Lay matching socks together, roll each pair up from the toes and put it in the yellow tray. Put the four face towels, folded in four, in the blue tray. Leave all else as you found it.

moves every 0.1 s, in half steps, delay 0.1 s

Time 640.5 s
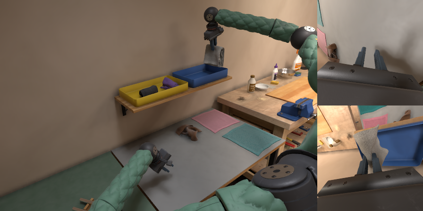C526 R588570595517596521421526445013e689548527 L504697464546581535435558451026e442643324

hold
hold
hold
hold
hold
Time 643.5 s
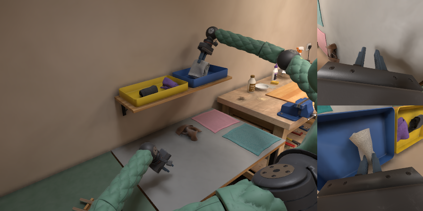C526 R568595605456584469431446452013e683580538 L504697464546582535435558451026e442642324

R521512511494500509500
R523510512495500507500
R525510512495500507500
R524510514495500507500
R523510512495500507500
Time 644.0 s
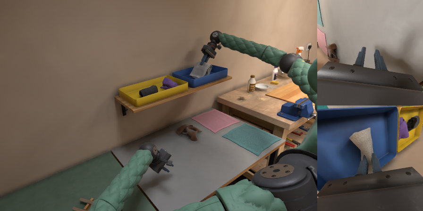C526 R573599609449579465435438455013e687585539 L504697465546582535435558451026e442643324

R513506505
R506500500499500502506
hold
hold
hold
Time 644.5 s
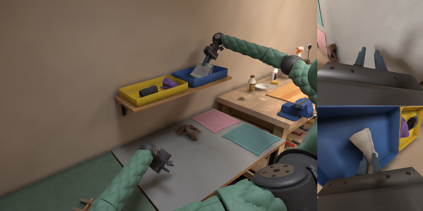C526 R576601611447577463437436456013e689587539 L504697465546582535435558451026e442643324

hold
hold
hold
R502494494
R503492493
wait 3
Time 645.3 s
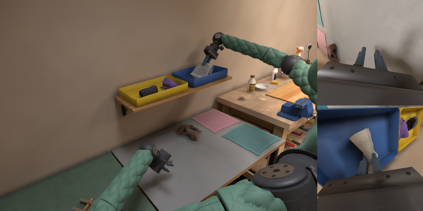C526 R576601611447577463437436456013e689587539 L504697465546582535435558451026e442643324

R509504504500500500500
R520512510501500498500
R524516514
R524516514501500498500e480502502
R525514512503500497500
R523512512503500497500
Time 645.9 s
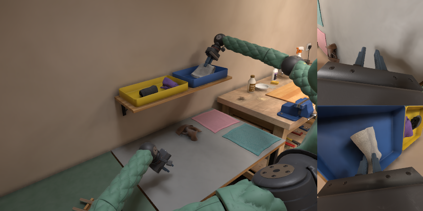C526 R580605614448577464436437456013e690588539 L504697465546582535435558451026e442643324

R521516511503500497500
R516518509504500495500
R514518508504500495500
R515518506504500495500
R517520507504500495500
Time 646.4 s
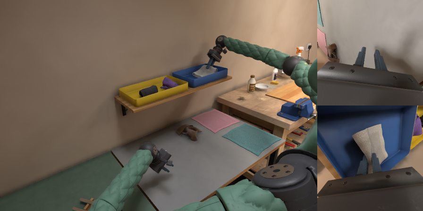C526 R585609617451580466434440454013e692589539 L504697465546582535435558451026e442643324

R515516506502500494500
R509508504502500496500
R503500499
R502498496503500499500
R502496496
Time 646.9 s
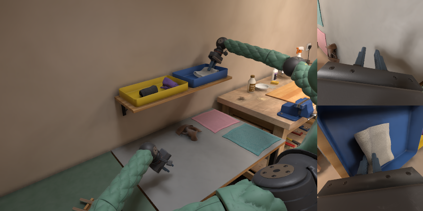C526 R588614619454582468432443453013e693590539 L504697465546582535435558451026e442643324

hold
hold
hold
R507502503502500496510
R515506506505500493507
hold
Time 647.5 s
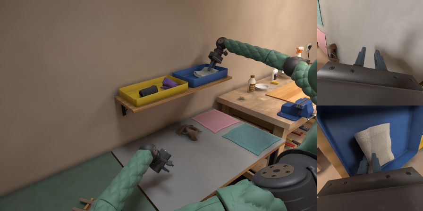C526 R589614619455583468432445452017e693590539 L504697465546582535435558451026e442643324

R503496497503500497503
R498494495502500496500
R496492494502500496509
R494492493502500496500
R496492494503500497500
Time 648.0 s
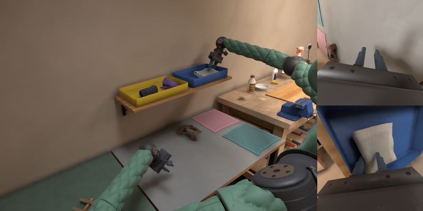C526 R589614620458586470430448451032e692589539 L504697465546582535435558451026e442643324

R502490496504500495500
R510486502506500491500
R511482505508500490500
R511482505508500490503
R513484505509500489500e467478502
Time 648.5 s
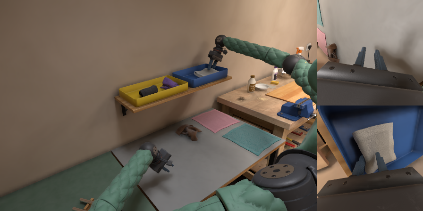C526 R590612620463589474427455449032e692586538 L504697465546582535435558451026e442643324

R513482505507500488500
R511474505506500490500
R510470502506500491500
R510464502507500494500
R511462500507500492503
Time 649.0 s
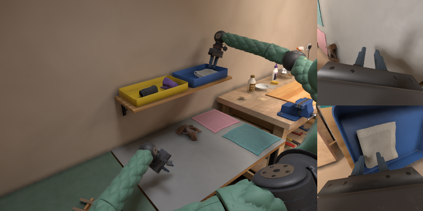C526 R593607622471594480423465446035e690580537 L504697465546582535435558451026e442643324

R505450483511502489500
R501434461519502486500
R499428450521502485500e505456487
R500430452520502487500e501456487
R499454470512502492500
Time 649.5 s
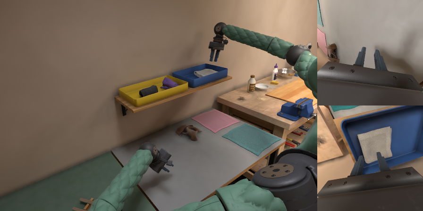C526 R594594617481598492420480444038e693571535 L504697465546582535435558451026e442642324

R500484489503500497503
hold
hold
R503498497
hold
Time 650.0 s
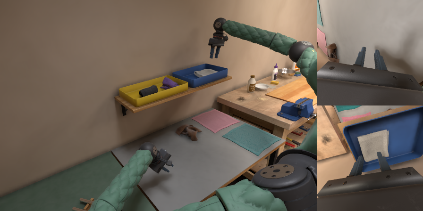C526 R593589614485599497419486443041e694568534 L504697465546582535435558451026e442643324

hold
hold
hold
hold
hold
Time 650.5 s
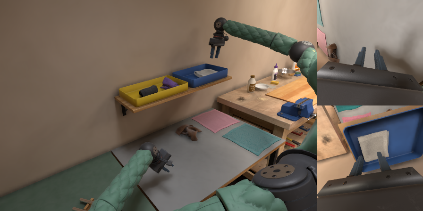C526 R594588613484599498419486443041e695568533 L504697465546582535435558451026e442643324

R521500463503492499500
R542504429506486496503
R554504414506482496500e570512487
R552504415504480495505e562508486
R549506416505480493500e557512487
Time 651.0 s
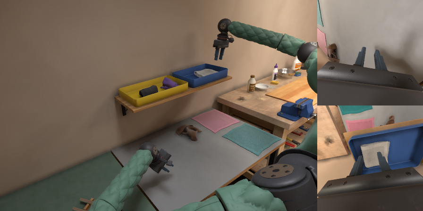C526 R600590602487599500424490436044e708570531 L504697464546582535435558451026e442643324

R547508416505480493500e555516486
R545508415504482495500e554514483
R548508414502482494504
R550506414503480493500
R548512418505480493500
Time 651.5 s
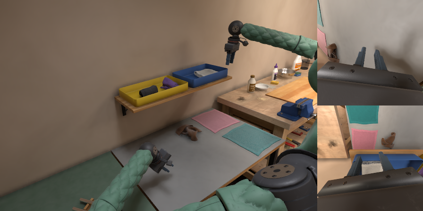C526 R613592580492600503435497424050e727573525 L504697465546582535435558451026e442643324

R536536433502476494500
R525564450498472495505e526528493
R518580460495470496500e521530496
R521580459497470497500e522530494
R522580457498470495500
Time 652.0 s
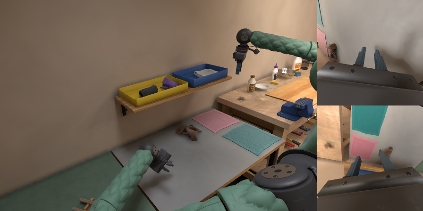C526 R621605565495600503454501411055e739580521 L504697465546582535435558451026e442643325

R521576459498472495505
R519580458498470495500
R518580460497470497500
R516586466499470497500e515528495
R513592473500470500500e510524496
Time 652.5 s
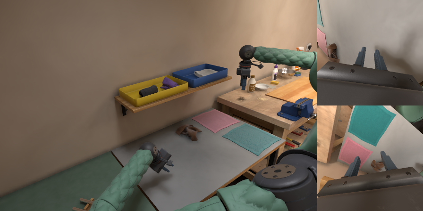C526 R627627555499600500480500402060e747589518 L504697465546582535435558451026e442643325

R510594476500468500500
R510594476500468500500
R510594476500470500500
R511596474500468500500
R510594476500468500500e499520502
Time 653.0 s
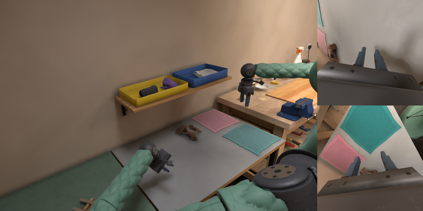C526 R629653549500600500509500400060e752597515 L504697465546582535435558451026e442643325

R512594477500468500500e497518503
R510594476500470500500e498522504
R510594476500470500500e493524506
R510594476502468501500e491522507
R510594476502470501500
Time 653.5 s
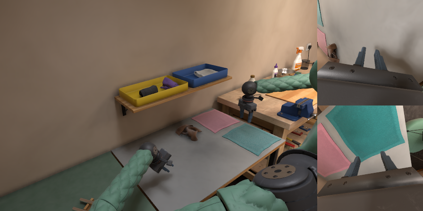C526 R632678543500600500537500407060e754603514 L504697465546582535435558451026e442643325

R508584481499478502500
R505578489500484500500
R503572493500488500500
R503566493500490500500
R505542493502492501500
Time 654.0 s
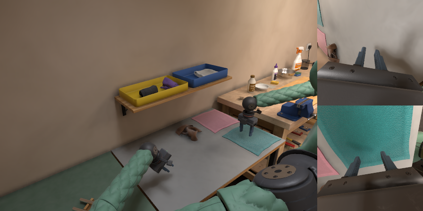C526 R634702539500600500554500416060e752609515 L504697465546582535435558451026e442643325

hold
R501496498
hold
hold
hold
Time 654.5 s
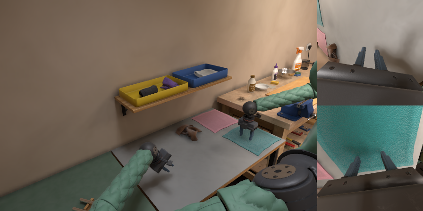C526 R634707539500600500557500418060e752611516 L504697465546582535435558451026e442643325

hold
R498496499
Re487494510
hold
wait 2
R501510498
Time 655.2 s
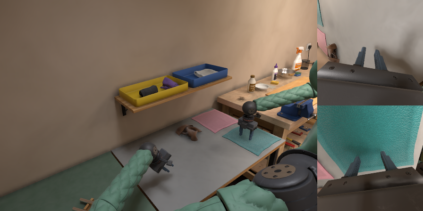C526 R634707539500600500557501418060e751610516 L504697465546582535435558451026e442643325

R501522498
R501530498
R497526497
R486514492
R474502485
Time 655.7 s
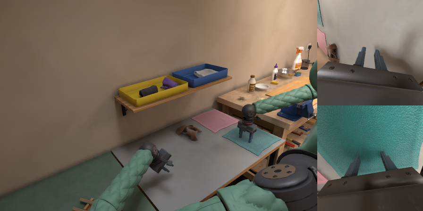C526 R634713539500600500557500418060e750611517 L504697465546582535435558451026e442643325

R466504482
R464504481
R454502475e449502531
R443502466e436500536
R437502464e431506537
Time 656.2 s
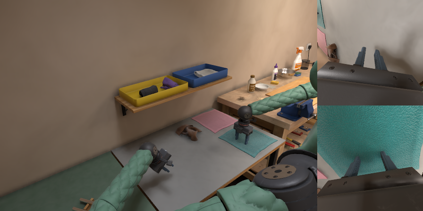C526 R625713535500600500557500418060e742612522 L504697465546582535435558451026e442643325

R433502462e427506537
R435502463e430508534
R436502461e426506533
R438502462
R441502465
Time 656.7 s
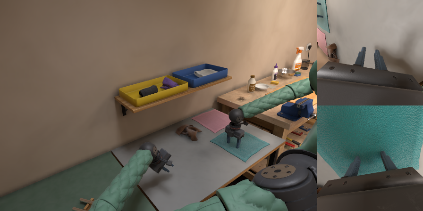C526 R608713526500600500557500418060e726612530 L504697465546582535435558451026e442643325

R461502478
R485502490
hold
hold
R478502485 L490494494498512506500
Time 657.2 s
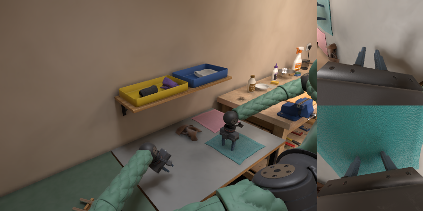C526 R600713522500600501557500418060e718613534 L504697465546581535435558451026e442642325

R454502470 L476490490495524511503
R440502463e422508522 L466488488495530513500
R440502463e423506520 L466490488495530513500
R442502463e426510517 L466488488497530514500
R442500461e427510516 L468486489497530514503
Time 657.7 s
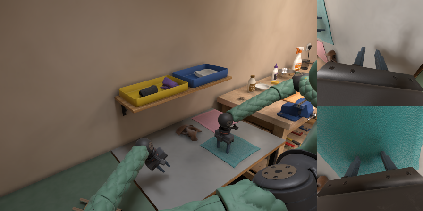C526 R589713516500600501557500418060e705614537 L498695463545586524422551463029e441640327

R442500461e428512514 L469486487495528513500
R443502464e428510512 L469488487495528513500
R442500463 L465488490496530516500
R441500465 L467488491496530516503
R443500466 L468486489495528513500
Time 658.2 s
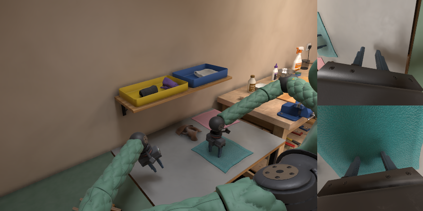C526 R574713507500600500557500418060e688615540 L489693460538592510409539485032e440637331

R442500463 L467486491495530513500
R437500459e418512501 L467494497498532514500
R432500460e410508498 L465500505501532513503
R427500457 L463504506504534512500
R427500457 L464504509504536512500
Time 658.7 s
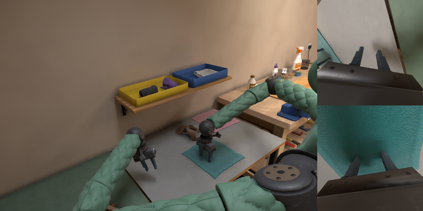C526 R557713497500600501557500418060e668617541 L479691459528596498405528510038e440635335

R427500455 L464504509503536514500
R430500459e413514486 L464502509503536514500
R429500458e414512484 L462502508504534512500
R426500459e413518480 L464502509504534512503
R428500471e422520479 L471506512504532510500
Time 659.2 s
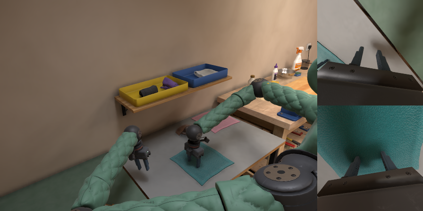C526 R538713487500600500557500418060e646619538 L468693461516599494411517542038e440633340

R429500484e427512479 L479506515504532510500
R428500490 L482510517505532509500
R429498493 L484506517505530509500
R439498497 L485506516507528509500
R448500505 L489502517508528507500
